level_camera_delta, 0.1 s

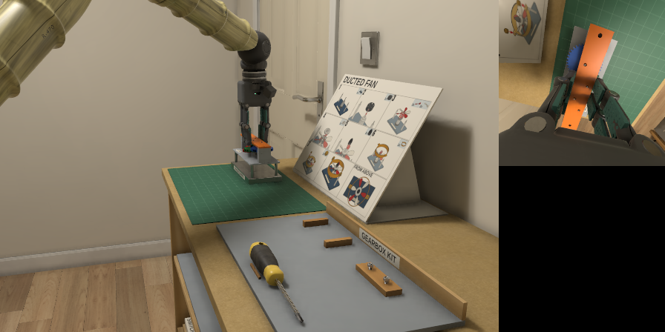R 12 254 1279, 0 100 0, -96 0 -27, 31. Base. Camera 360, 0 25 97, 100 1 0

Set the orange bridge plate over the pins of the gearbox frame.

R500502500500500500491 B500500500
